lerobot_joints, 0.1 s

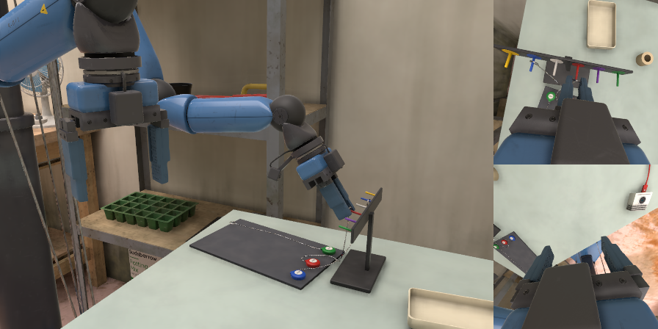R joints -24 48 62 0 -110 24, 633 30 303, 0 0 -100, 0 -100 0, 94. L joints 27 19 76 1 -60 -3, 614 484 140, 52 24 -82, 42 -91 0, 15. Torso joints 801. Camera 1145 -164 478, -76 58 -28, 61 79 -1
{"right_j1.pos": -24.0, "right_j2.pos": 48.0, "right_j3.pos": 62.4, "right_j4.pos": 0.0, "right_j5.pos": -110.5, "right_j6.pos": 24.0, "right_grip.pos": 100, "left_j1.pos": 27.2, "left_j2.pos": 18.8, "left_j3.pos": 76.1, "left_j4.pos": 1.5, "left_j5.pos": -60.3, "left_j6.pos": -2.7, "left_grip.pos": 15, "t1.pos": 801.4}

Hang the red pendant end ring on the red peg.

{"right_j1.pos": -24.0, "right_j2.pos": 48.0, "right_j3.pos": 62.5, "right_j4.pos": 0.0, "right_j5.pos": -110.5, "right_j6.pos": 24.0, "right_grip.pos": 100, "left_j1.pos": 27.2, "left_j2.pos": 20.8, "left_j3.pos": 72.9, "left_j4.pos": 1.5, "left_j5.pos": -59.1, "left_j6.pos": -2.7, "left_grip.pos": 0, "t1.pos": 801.4}
